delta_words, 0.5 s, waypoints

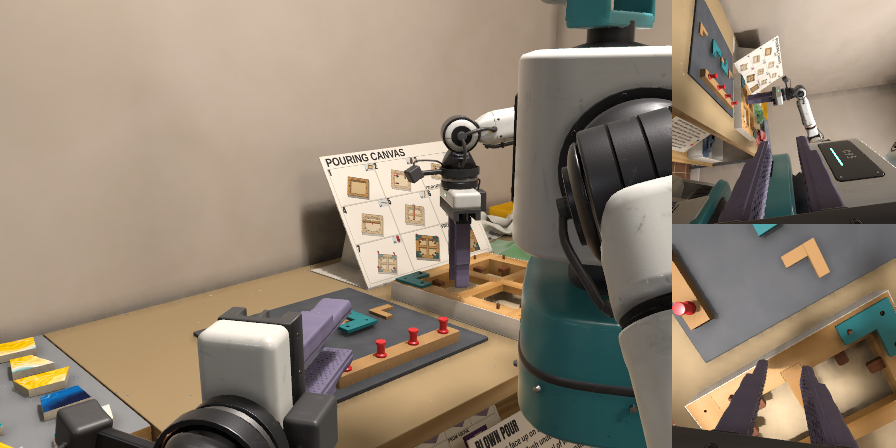R 215 379 1191, 1 100 0, -4 0 100, 38. L -7 207 505, 32 0 95, -1 -100 0, 30. Base. Camera 458, 0 23 97, 100 2 0

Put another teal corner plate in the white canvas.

R left 170 down 2 near 69 ccw 33 L right 0 tipaway 0 B500500500
